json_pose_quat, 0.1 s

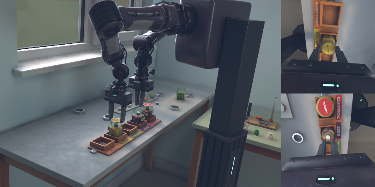R 282 146 941, 0 -1 -100, -95 -30 0, 13. L 225 326 922, 0 0 -100, 95 30 0, 46. Base. Camera -722 1136 1421, 68 -67 -29, -68 -73 9
{"right": {"position": [0.282, 0.146, 0.941], "rotation": [0.003, 0.807, -0.591, 0.001], "gripper": 0.013}, "left": {"position": [0.225, 0.326, 0.922], "rotation": [0.001, 0.592, 0.806, -0.002], "gripper": 0.046}, "base": [0.000, 0.000, 0.000]}

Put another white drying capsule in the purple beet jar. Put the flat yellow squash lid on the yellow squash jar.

{"right": {"gripper": 0.053}, "left": {"position": [0.225, 0.326, 0.921], "rotation": [0.001, 0.592, 0.806, -0.003], "gripper": 0.062}}
